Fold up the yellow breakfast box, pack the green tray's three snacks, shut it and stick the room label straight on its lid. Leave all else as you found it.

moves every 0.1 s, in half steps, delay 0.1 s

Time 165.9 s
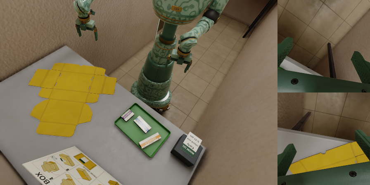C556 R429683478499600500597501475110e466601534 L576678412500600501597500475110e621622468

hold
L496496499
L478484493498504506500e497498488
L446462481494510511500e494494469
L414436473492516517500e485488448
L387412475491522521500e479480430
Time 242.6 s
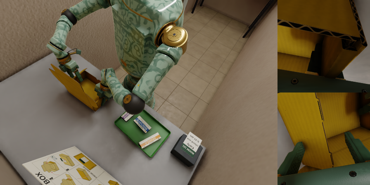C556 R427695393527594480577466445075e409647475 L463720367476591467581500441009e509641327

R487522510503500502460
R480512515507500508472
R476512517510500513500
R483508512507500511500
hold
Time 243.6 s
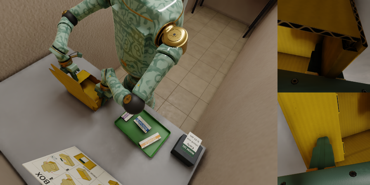C556 R424700396521597485579475444000e409648475 L463720367476591467581500441009e509641327

R488506509517502526500
R484506510521500532500e497490465
R481504511522500533500
R477500513522500533500
R477494513522500530540
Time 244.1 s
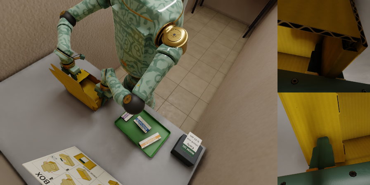C556 R421701398500600500581500442000e408645468 L463720367476591467581500441009e509641327

R487494507514500518540
R496498502505500507540
R500500500502500501540
hold
hold
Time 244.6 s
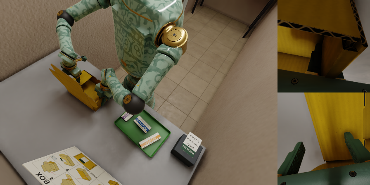C556 R418700400486598510580517443080e407641463 L463720367476591467581500441009e509641327

hold
hold
R493532505488500493500
R488564509476500489494
R492574507472498491500
R502562497470498496494
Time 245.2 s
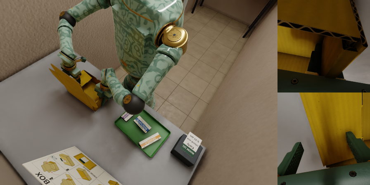C556 R417706400490599502581509442074e409646469 L463720367476591467581500441009e509641327

R505554494478498503500
R500548500486500504494
R495538503495500503500
R491526505499500502494
R488514506
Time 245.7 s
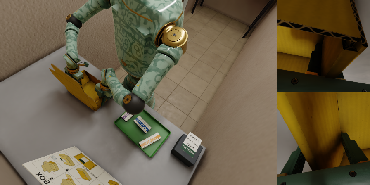C556 R417719400491599486581500442063e414655478 L463720367476591467581500441009e509641327

R488506506500500500494
hold
R496498502500500503494
hold
R492500504502500501494
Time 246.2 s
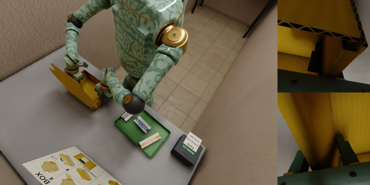C556 R416721401491599486581499442045e414655479 L462720367475591467581501441009e509641327

hold
R489500504500500503494
hold
R491500505502502504494
R492500504
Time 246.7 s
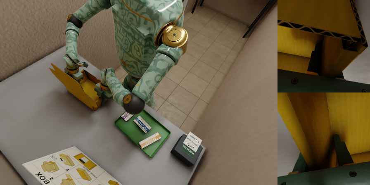C556 R416721401491598485582498442035e414655479 L462720367475591467581501441009e509641327

R492500504503500502494
hold
R489502504500500503494
hold
R492500504502500504494
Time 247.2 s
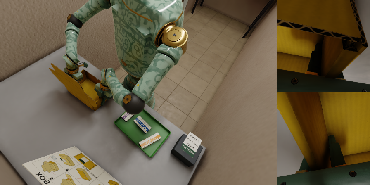C556 R416721401491599485581499442019e414655479 L462720367476591467581500441009e509642327

hold
R497500500502500501495
hold
R502500501502500501497
hold
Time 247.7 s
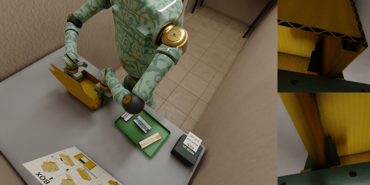C556 R415721401490598486581500442009e414655479 L462720367476591467581500441009e509642327

hold
hold
hold
R500498500493498505500
R500496500487498510500
R497494500482500514500
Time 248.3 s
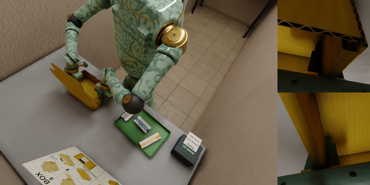C556 R415721401489598484581500442009e414655480 L462719367475591466581500441009e509642327

R498494499480500515500
R498496499479498517500
R500496497478498515500
R498498499476498517500
R500500497476496517500
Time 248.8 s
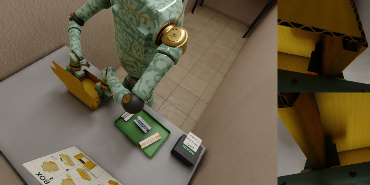C556 R415720402480594472580500440009e415656486 L462719367473590465580500440009e509642327

R500508497482496514500
R501520498
R501528498
R501534498
R501534498
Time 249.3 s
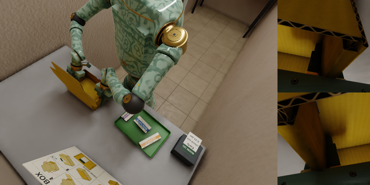C556 R414720401477592468581500441009e416657488 L462719367474591467580500440009e509641327

hold
hold
R502534501
R502538501
hold
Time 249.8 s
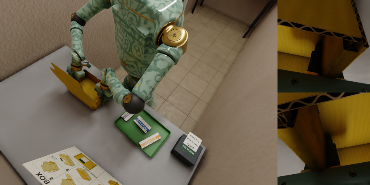C556 R414721401477592468581500441009e416658488 L462720367475591467580501440009e509642327

R502540501
hold
hold
R508512499 L520500478
R521488493 L540488463
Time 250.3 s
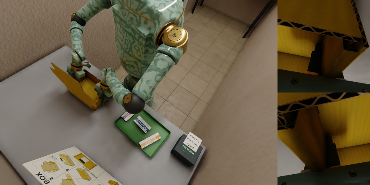C556 R414721401476592468581500441009e417658488 L462720368475591467580500440009e509642327

R532484479 L559486445e571504462
R541488471 L573494440e589504458
R545496469 L568510446e578500465
R538500471 L549516457
R528506481 L532514472
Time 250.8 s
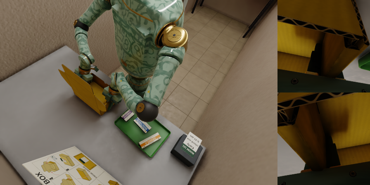C556 R428719392473590465580501440009e421663481 L475718358471589465579502439009e523642320

R520510488
hold
R507506498
R507504498
hold
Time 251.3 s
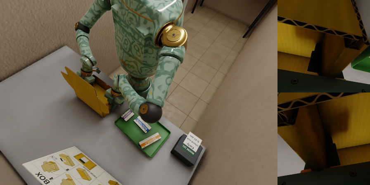C556 R430720390474591466580500440009e424665477 L477718356473590465580501440009e527641318

hold
R507502498495496503525 L501506493497496500525
R507496498 L501500493
R507480501501496498500 L502486497505496497500
R503460505511496493500 L503466502512498491500
R505442507518498486500e474472472 L503450505518500486500
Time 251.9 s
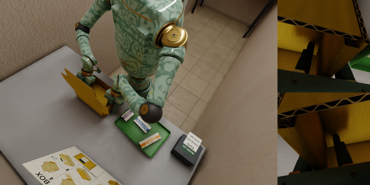C556 R431718390475591466581500441034e423665477 L478718355475590466581500441034e527640317

R508434509525498481500 L505442507522500485500
R508428509528500481500 L505436509525500481500
R504426511528500481500 L507434511525500481500
R492434519525500481500 L507432511525500481500
R476444530522500485500 L507434511525500481500
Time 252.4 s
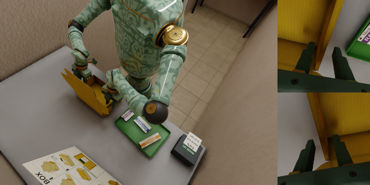C556 R432702393490598486581500442034e416656468 L479702357488598484581500441034e529628312

R451466546515500491500 L504458508517500488500
R430484557507500495500 L500484503
R422494563
R419496564501500498500
R420496562503500500500e494488566
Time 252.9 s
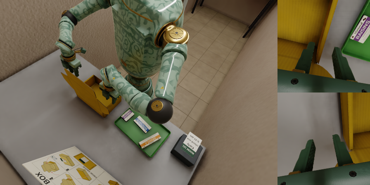C556 R419693404498600496581500442034e409647476 L480693359496600496581501441034e531621310

R427496557e498490557
R453496537 L502500501
hold
R499500502
hold
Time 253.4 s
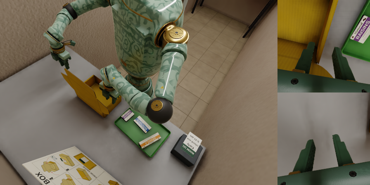C556 R404692416498600497581500442034e408644488 L480693359496600496581501441034e531621310

hold
hold
L502498501
L504498501
hold
hold
